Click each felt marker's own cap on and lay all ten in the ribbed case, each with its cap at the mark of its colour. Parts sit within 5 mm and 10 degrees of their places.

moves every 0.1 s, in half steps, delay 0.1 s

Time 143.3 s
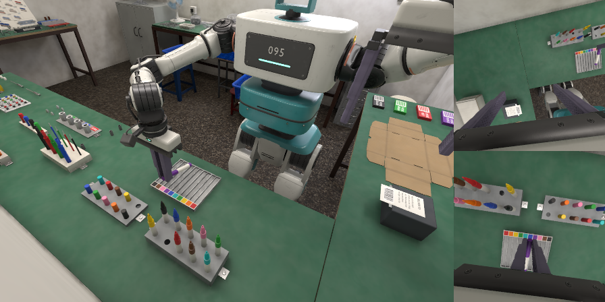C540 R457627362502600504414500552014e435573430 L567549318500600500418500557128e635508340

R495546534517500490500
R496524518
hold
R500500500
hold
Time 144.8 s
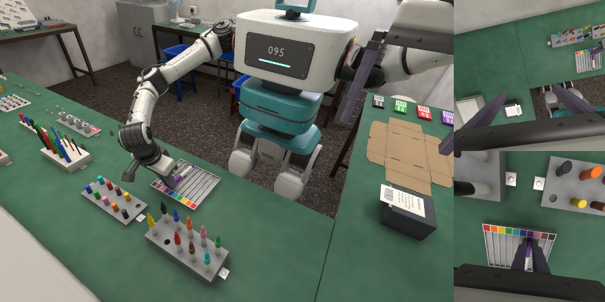C540 R457646371515596525414500552014e439580429 L567549319500600500418500557128e635508340

R500500500
hold
hold
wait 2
R499480498490500507500
R496460498479500513508
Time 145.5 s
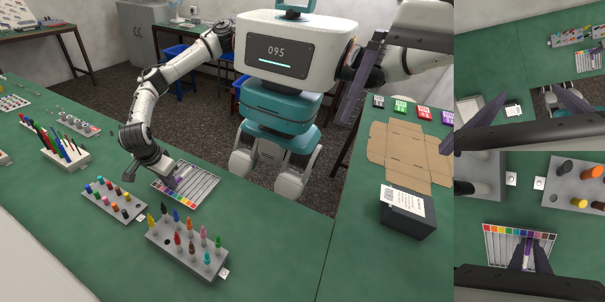C540 R457645371514596524414500552021e439580429 L567549318500600500418500557128e635508340

R490458497473500515500
R484468495470500517500
R478478491467500519500
R475486489467500519500
R472494488467500519500
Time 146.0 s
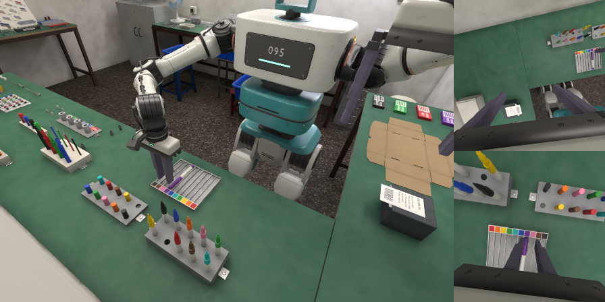C540 R453636370498600496414500552029e432577442 L567549318500600500418500557128e635508340

R471500487468500521500
R469500488468500521500
R469500488467500519500
R469500488467500519500
R471500487467500519500
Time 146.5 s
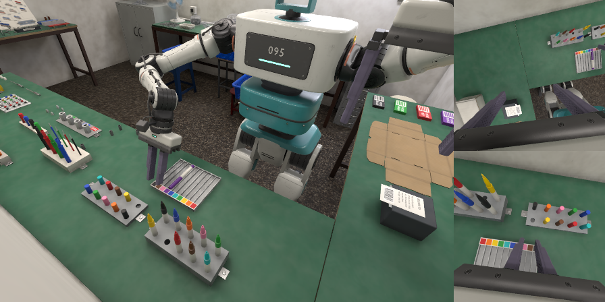C540 R444636366479591465414500552029e429578457 L567549319500600500418500557128e635508340

R469500485467500519500
R468500486467500519500
R469500488465500520500
R471498487467500522500
R471498487467500522500
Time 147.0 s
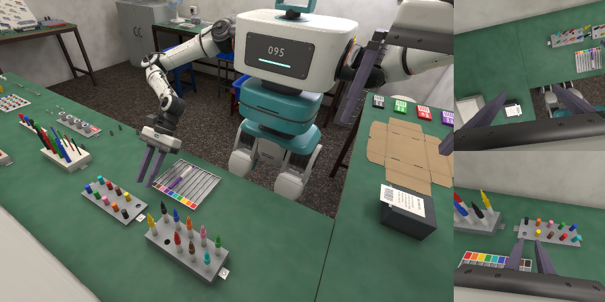C540 R436636363464571439414500552029e430580471 L567549319500600500418500557128e635508340

R469498488465500520500
R469498488467500519500
R471498487470500520500
R476498491473500517500
R482498493479500513500
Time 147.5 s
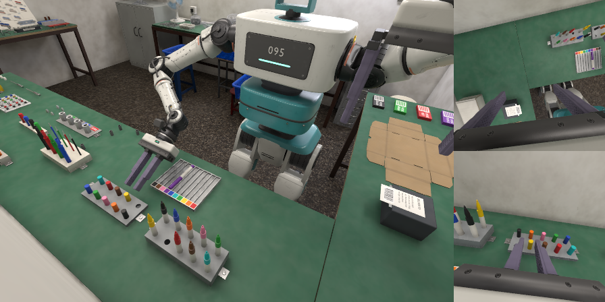C540 R428636359453542422414500552029e434586479 L567549318500600500418500557128e635508340

R492498496489500508500
hold
hold
R493512490
R489524481
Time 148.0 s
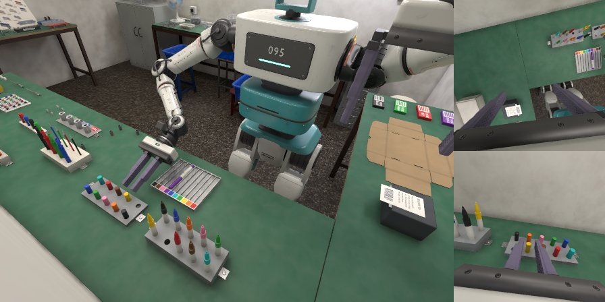C540 R426635358451534419414500552029e436589480 L567549319500600500418500557128e635508340

R491530484
R494528492
R498516497
R499504498
hold
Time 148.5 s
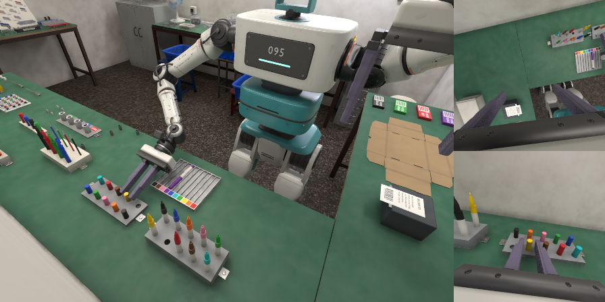C540 R425642355451534419414500552029e438592477 L567549318500600500418500557128e635508340

R500500500500500500471
hold
hold
hold
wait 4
R500470500
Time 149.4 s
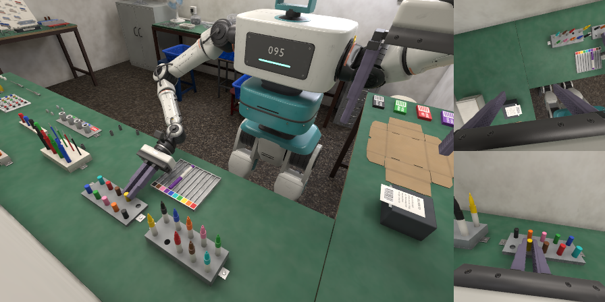C540 R425642355451534419414500552014e438593477 L567549318500600500418500557128e635508340

R505440496
R519424479e481476481
R536422458
R550428446
R558434440
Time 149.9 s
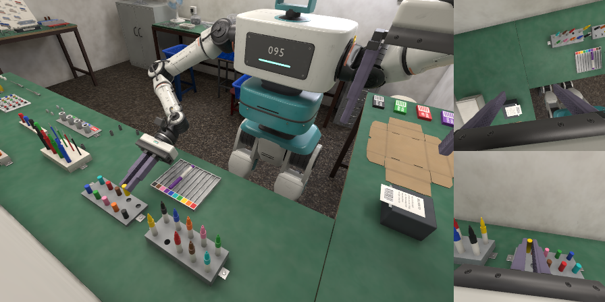C540 R430625349451534420414499552014e434588473 L567549318500600500418500557128e635508340

R560438436
R562440435
R562450432
R562462432
R555480443
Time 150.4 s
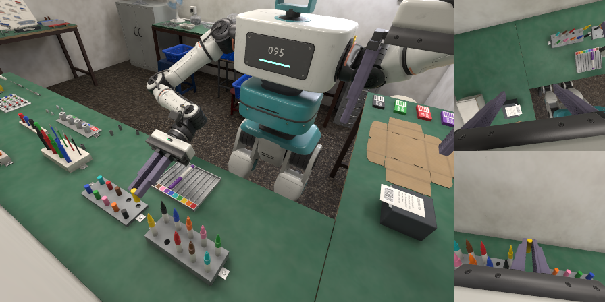C540 R447609331451534420414500552014e438593451 L567549319500600500418500557128e635508340

R542496456
R523502478
hold
hold
hold
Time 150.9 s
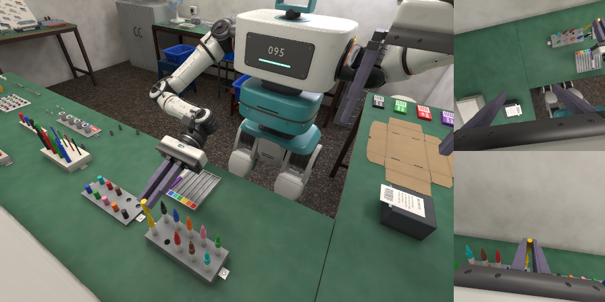C540 R455608324451534420414500552014e444595438 L567549319500600500418500557128e635508340

hold
R500518500
R499534498
R499538498
R500538500
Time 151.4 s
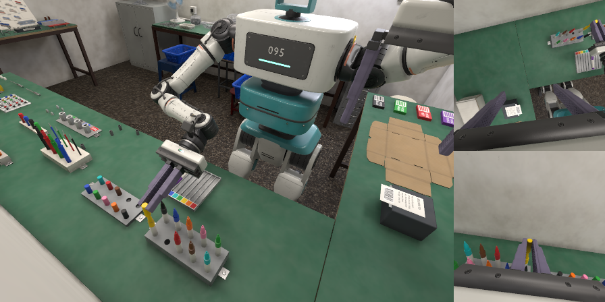C540 R454612324451534419414500552014e444596439 L567549318500600500418500557128e635508340

R501540502503500498500
R502540503505500496500
R502542506506500495500
R502554509512500493500
R500554507514500492500
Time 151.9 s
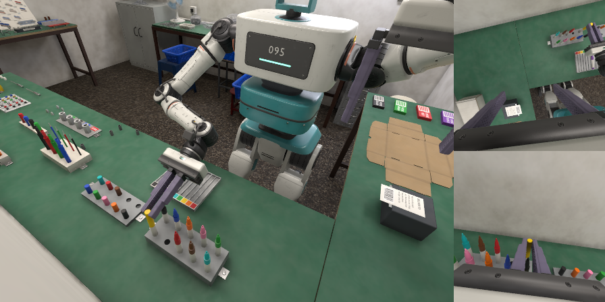C540 R455618324452534419414500552014e446599441 L568549319499600500418500557128e635507340

hold
R499554508
hold
R500550507
R500526503508500497500
R500494500503500500500
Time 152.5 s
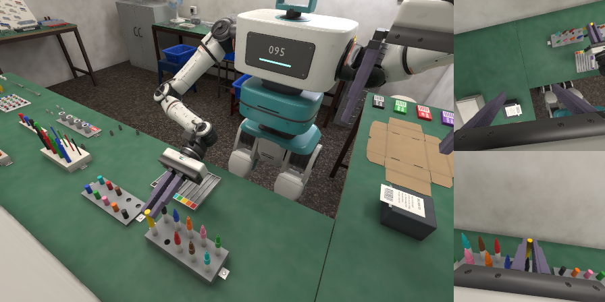C540 R455619324452534419414500551014e446599441 L568549319499600500418500557128e635508340

R499452498
R499408498
R500392500
R500396500502502499500
R502406506510502493500
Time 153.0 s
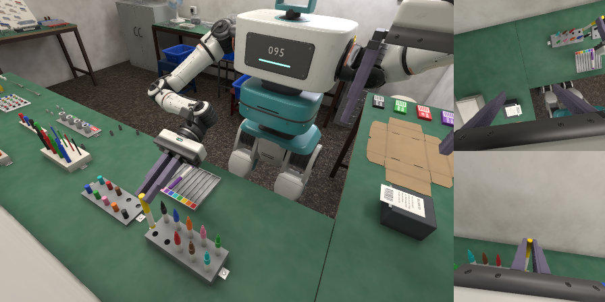C540 R454600324452535420414500551014e443593437 L567549319500600500418500557128e635508340

R508422514519500489500
R510450520525500484500
R511476522530500483500
R512492523531500482500
R512498523532500479500
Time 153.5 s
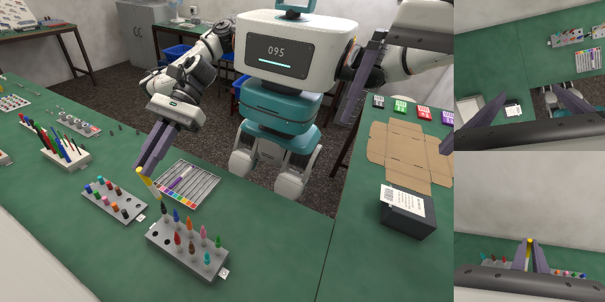C540 R457585328458557430414500552014e441581427 L567549319500600500418500557128e635508340

R513504525532500479500
R512510526531500482500
R513518525531500482500e499466481
R515526527533500481500e490456490
R514534529533500481500e488458497
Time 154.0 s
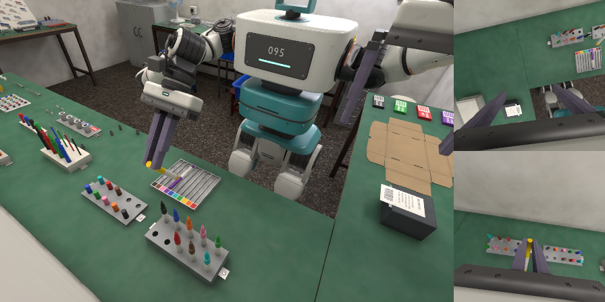C540 R460588335471582451414500551014e442573420 L567549318500600500418500557128e635508340

R514540532530500480500e487464502
R515552534530500480500e488470504
R516564535532500479500e491478504
R517576537531500482500e490482507
R520586540531500482500e493498510
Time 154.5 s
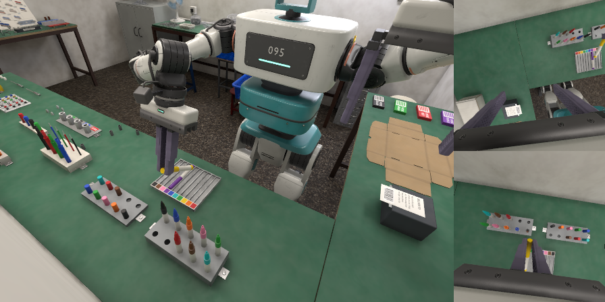C540 R465602345487597479414500551014e439564420 L567549318500600500418500557128e635508340

R520592540530500480500
R520596540529500482500
R520594540527500483500
R518588539527500483500
R515572531522500486500
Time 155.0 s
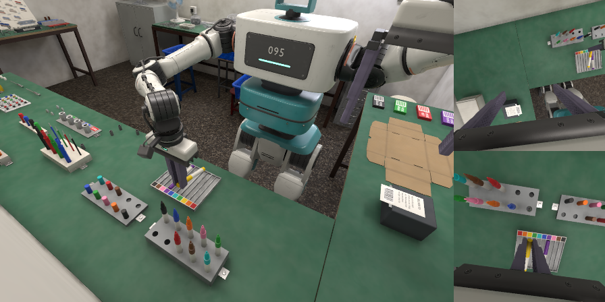C540 R470628356504600507414500552014e440570421 L567549318500600500418500557128e635508340

R512552523516500491500
R505528514509500496500
hold
hold
hold
R500516500503500498500
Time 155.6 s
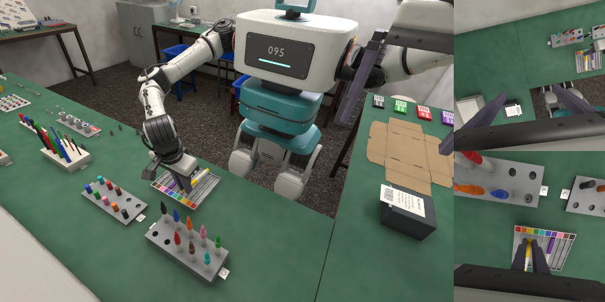C540 R472637360511598518414500552014e443576420 L567549318500600500418500557128e635508340

R500530500506500495500
R504536502508500494500
R504532505509500496500
R505522506
R505512506502500499510
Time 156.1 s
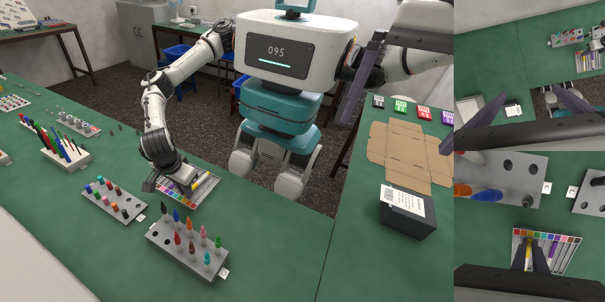C540 R472644361514596524414500552014e446578418 L567549318500600500418500557128e635508340

R501506504500500500507
hold
R500500500
hold
hold
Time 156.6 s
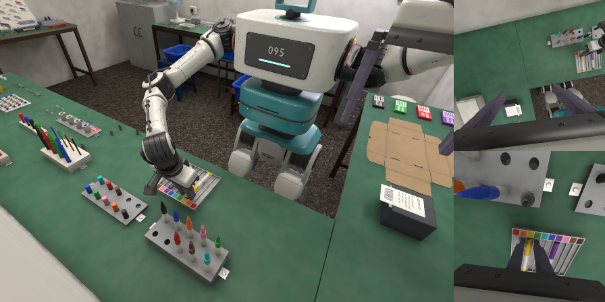C540 R473646362514596525414500551024e446579418 L567549318500600500418500557128e635508340

hold
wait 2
R500478500491500504500
R496458501481500511508
R483454500473500517500
R473462500469500518500
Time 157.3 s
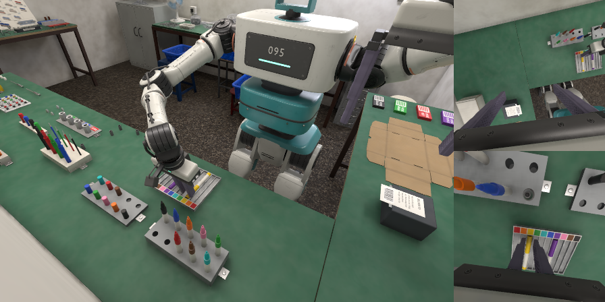C540 R472641362510598518414500551021e443578421 L567549318500600500418500557128e635508340

R460478502469500518500
R450492502469500518500
R445498503467500519500
R445500503467500519500
R445500503468500521500
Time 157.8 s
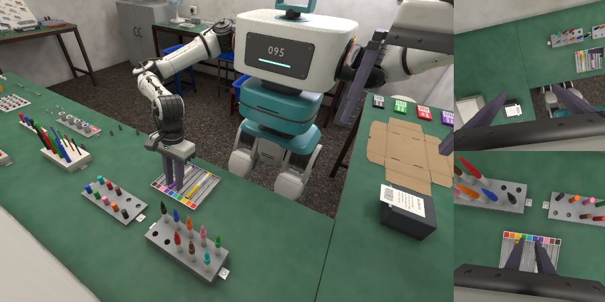C540 R461636362492599486414500551029e433576438 L567549318500600500418500557128e635508340

R445500503468500521500
R444500501467500519500
R445500503467500519500
R445500503467500519500
R445500503467500519500
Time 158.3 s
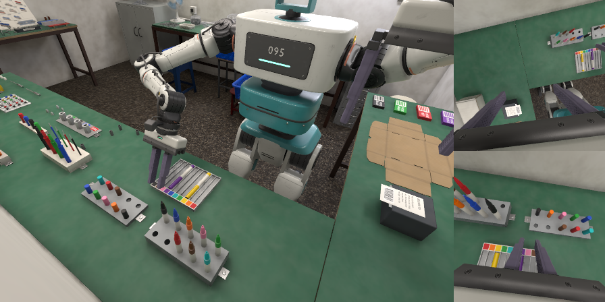C540 R446635363474586457414500552029e428577458 L567549319500600500418500557128e635508340

R442500503468502521500
R442498503467502522500
R444498501465500520500
R445500503465500520500
R444498504467500522500
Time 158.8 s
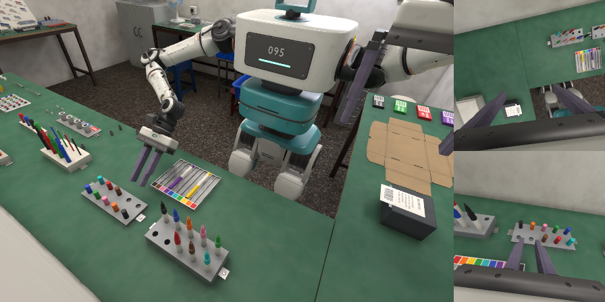C540 R430635363460562433415500552029e429577476 L567549318500600500418500557128e635508340

R447498502468500521500
R457498502475500516500
R470498502481500511500
R483496500489500508500
hold
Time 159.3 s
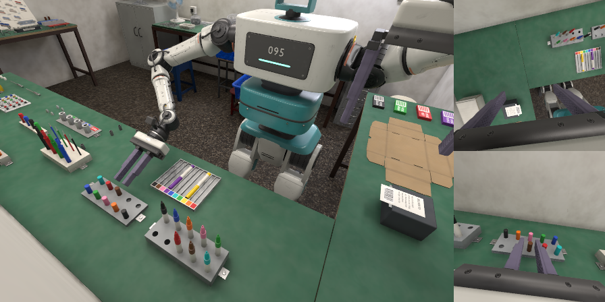C540 R418635364452536420414500552029e433581485 L567549319500600500418500557128e635508340

hold
hold
R494512492
R490526483
R490530483
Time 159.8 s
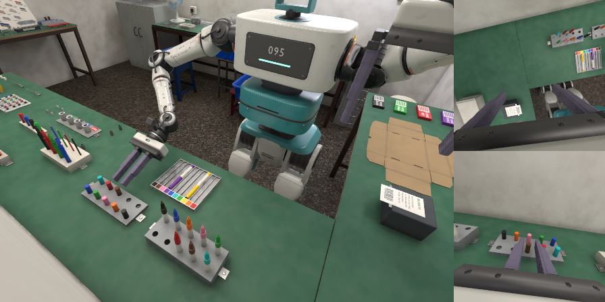C540 R416636364451534420415500552029e433582484 L567549319500600500418500557128e635508340

R493526490e501510484
R498516497
hold
hold
R500502500500500500471
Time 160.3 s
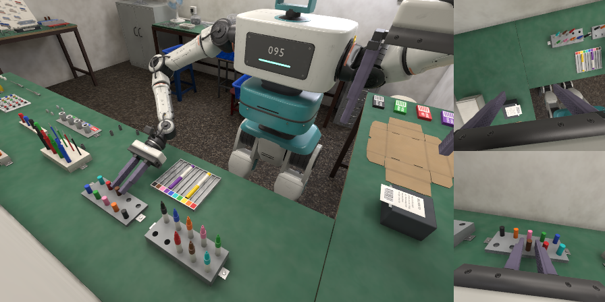C540 R415641361451534420415500552029e434585481 L567549318500600500418500557128e635508340

hold
hold
hold
hold
hold
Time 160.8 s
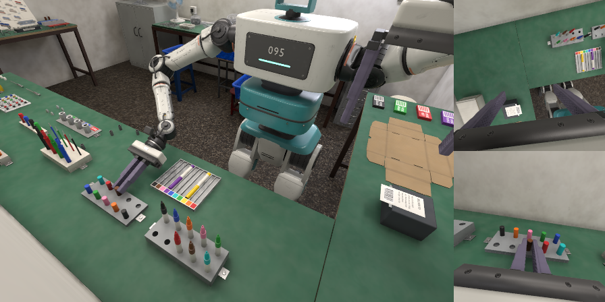C540 R415642361451534420415500552014e434585481 L567549318500600500418500557128e635508340

hold
hold
R500472500
R505444496
R523434481
R543436464
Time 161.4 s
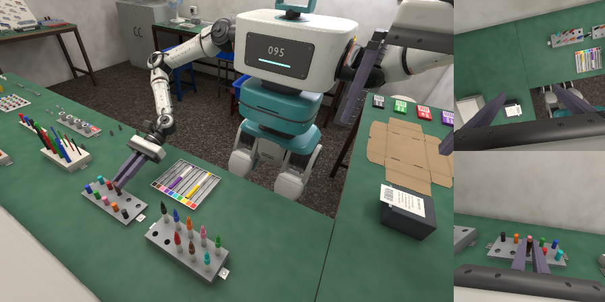C540 R416634360451534420415500552014e432582482 L567549319500600500418500557128e635508340

R561446451
R570456444
R573462441
R573462441
R573462441
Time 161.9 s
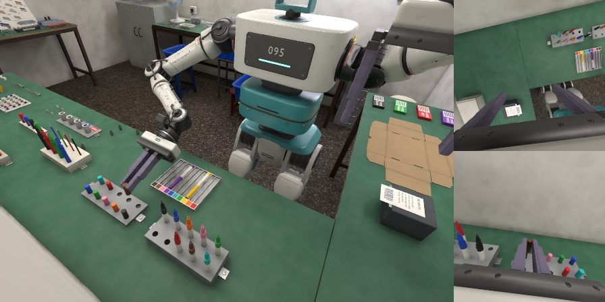C540 R434621346451534420415500552014e433586469 L567549319500600500418500557128e635508340

R573462441
R573464441e524516411
R573462441
R572464440
R572466440
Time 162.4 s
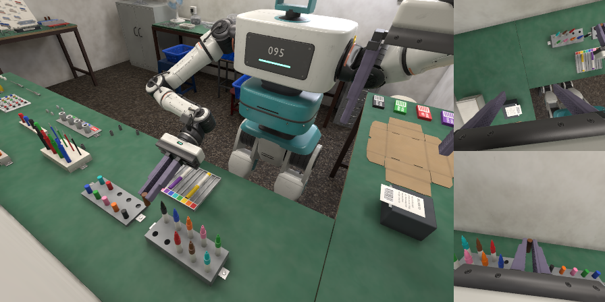C540 R454610330451534420415500552014e439592445 L567549318500600500418500557128e635508340

R575474440
R578486438
R577498439
R572508442
R560512453499498498500
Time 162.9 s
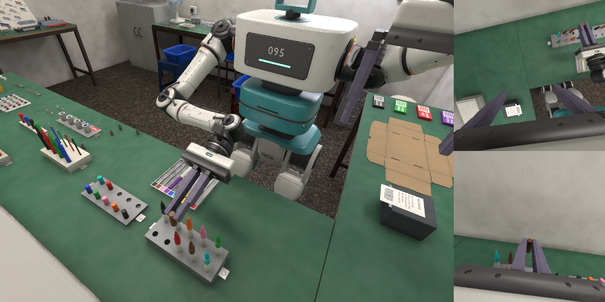C540 R475606313451534420415499552014e454594422 L567549318500600500418500557128e635508340

R542508466
R523504483
hold
hold
hold
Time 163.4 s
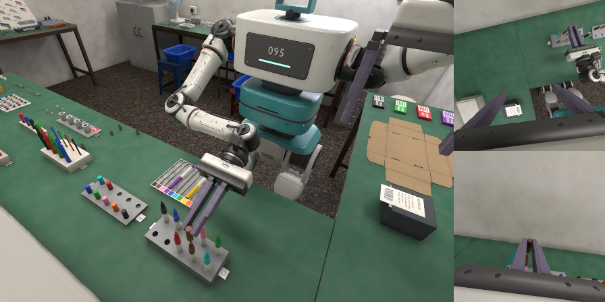C540 R483608307451534419414500552014e463595414 L567549319500600500418500557128e635508340

R500518500
R500534500
R500540500
R500540500
R500540500504500499500
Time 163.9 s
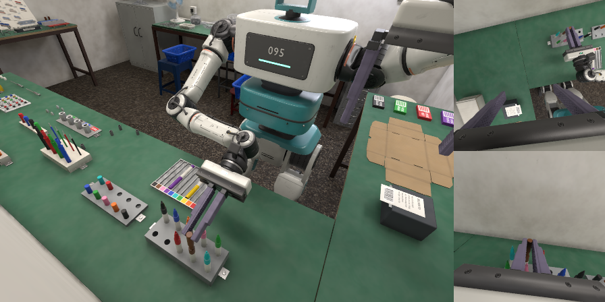C540 R483615307451534419414500552014e464596415 L567549318500600500418500557128e635508340

R501540504506500498500
R502540506506500495500
R499554508512500493500
R499554508514500492500
hold
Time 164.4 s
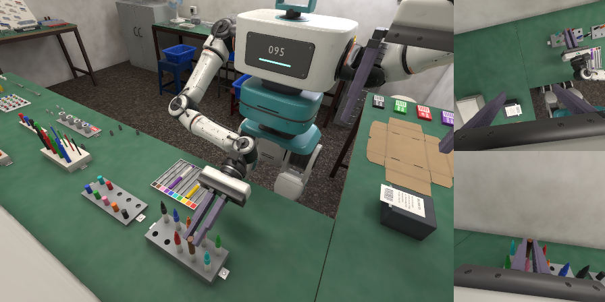C540 R483619307452534419414500551014e465598416 L568549319500600500418500557128e635508340

hold
hold
R498526501509500496500
R499494498504500499500
R498454497503500500500
R499408498
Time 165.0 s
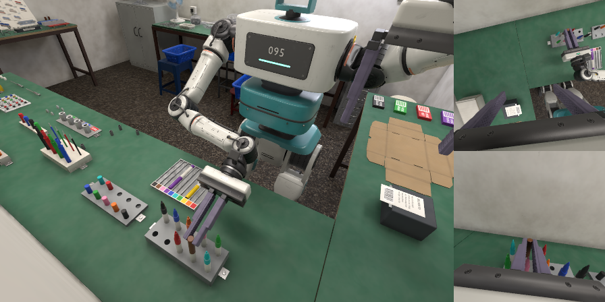C540 R483619307452535419414500551014e465598416 L567550319500600500417500556128e635508340

R501392502
R498396501500502500500
R491406512508502494500
R486420525517500490500
R480448537524500485500
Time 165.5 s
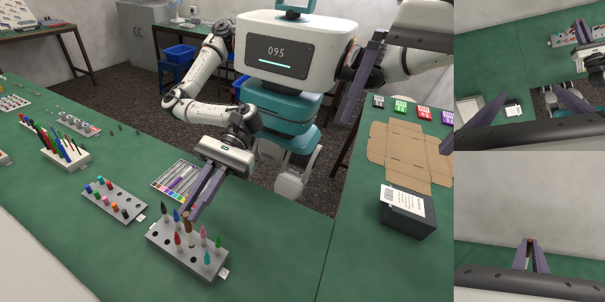C540 R482593308452538421414500552014e461588410 L567549318500600500418500557128e635508340

R478474541529502482500
R476492542531502482500
R478500544531500482500
R478506544531500482500
R476510545533500481500
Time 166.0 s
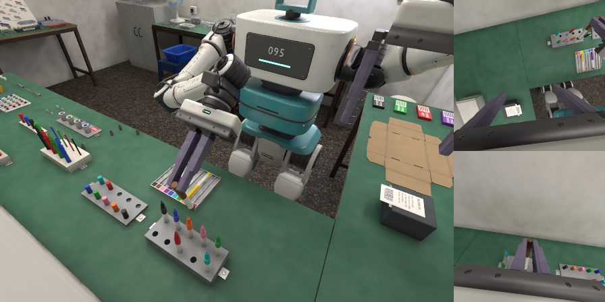C540 R476585319461564434414500551014e457581408 L567549318500600500418500557128e635508340

R474514546533500481500e482478503
R474520549531500482500e471474511
R475528553531500482500e463474520
R471534556531502482500e457472526
R469546560531502482500e452472535
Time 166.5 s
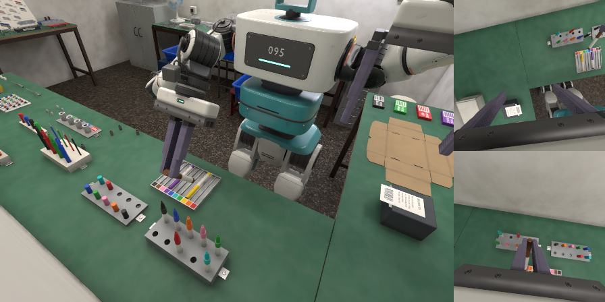C540 R470590332475587457414500551014e451575411 L567549319500600500418500557128e635508340

R467558564530500480500e449474545
R467568564529500482500e451478551
R467574564527500483500e455480553
R467576564525500484500e459480555
R469576562525500484500e468490551
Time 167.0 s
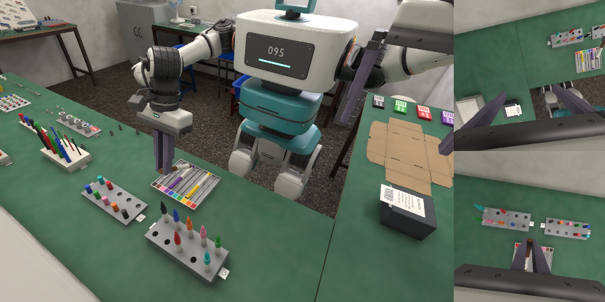C540 R461606349490598484414500552014e438568423 L567549319500600500418500557128e635508340

R469576562524500485500
R469578562524500485500
R469576562525500487500
R471572558523500488500
R475558548519500489500
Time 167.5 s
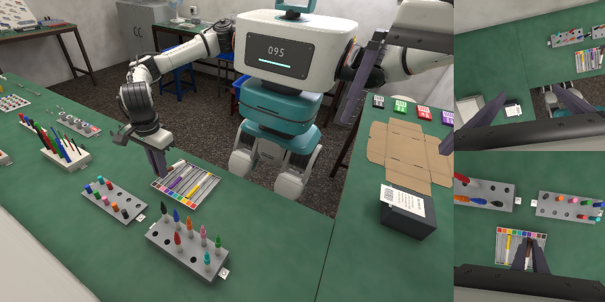C540 R452628367504600507414500552014e432571435 L567549319500600500418500557128e635508340

R482542533514498492500
R491522519
hold
hold
hold
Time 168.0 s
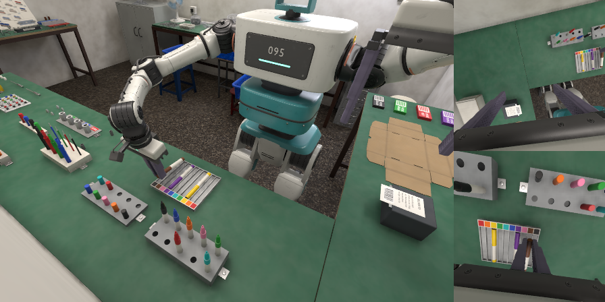C540 R448637375510598517414500551014e432575438 L567549318500600500418500557128e635508340

R500516500505502496500
R501530502508502494500
R502536503508500494500
R501532504508500497500
R502522506
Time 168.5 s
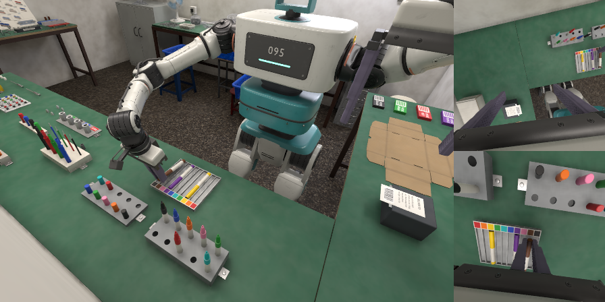C540 R448642375514597522414500552014e434577435 L567549318500600500418500557128e635508340

R505512506502500499510
R504504505502500499507
hold
R500500500
hold
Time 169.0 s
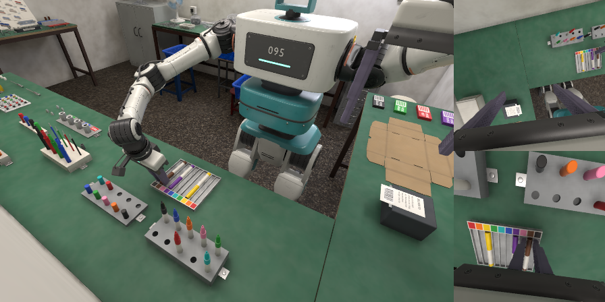C540 R449646376515596525414500552024e435578435 L567549319500600500418500557128e635508340

hold
hold
hold
R500480500489500505500
R497460500481500511508
R487456499475500516500
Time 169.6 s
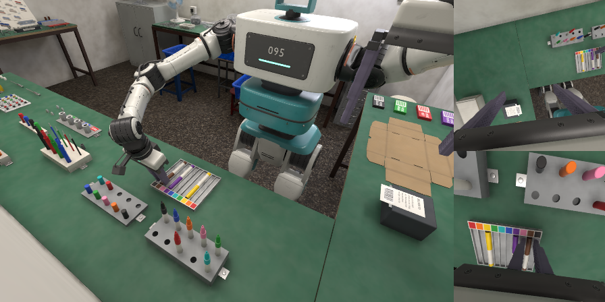C540 R449644376513597522414500552021e434578437 L567550318500600500418500557128e635508340

R478464497469500518500
R469478495467500519500
R464488494467500519500
R461496494467500519500
R461500494467500519500
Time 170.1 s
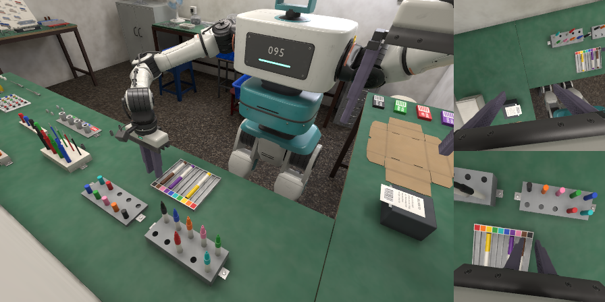C540 R442636375496600493414500552029e428574453 L567549319500600500418500557128e635508340

R460500492467500519500
R458500494467500519500
R458500494468500521500
R458498494468500521500
R458500494467500519500
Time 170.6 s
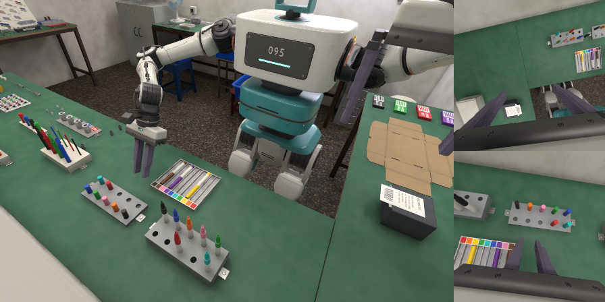C540 R431636374477590463414500552029e427573471 L567549319500600500418500557128e635508340

R458500494465500520500
R458500494465500520500
R461498494465500520500
R458498494465500520500
R458498494468500521500
